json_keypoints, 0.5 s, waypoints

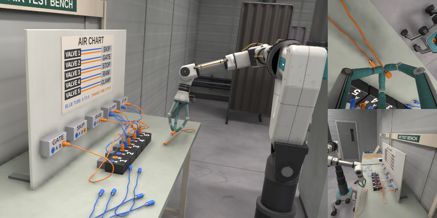R 449 -560 88, 8 28 -96, -27 93 25, 2, tips 0 -3 199, 10 6 199, -7 3 199. Base. Camera 183 948 607, 21 -94 -26, -97 -23 7
{"arm": {"points": [438.8, -593.8, 202.8, 451.8, -570.0, 85.4, 445.9, -550.0, 90.8], "thumb": [0.0, -2.7, 198.7], "index": [9.8, 5.8, 199.2], "middle": [-6.8, 2.9, 198.7]}, "base": [0.0, 0.0, 0.000]}

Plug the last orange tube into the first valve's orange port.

{"arm": {"points": [451.4, -470.9, 267.9, 489.7, -475.1, 153.8, 476.6, -460.3, 150.6], "thumb": [0.0, 2.1, 197.2], "index": [2.1, 1.2, 195.9], "middle": [0.7, -0.4, 196.2]}, "base": [0.1, -0.2, 0.000]}
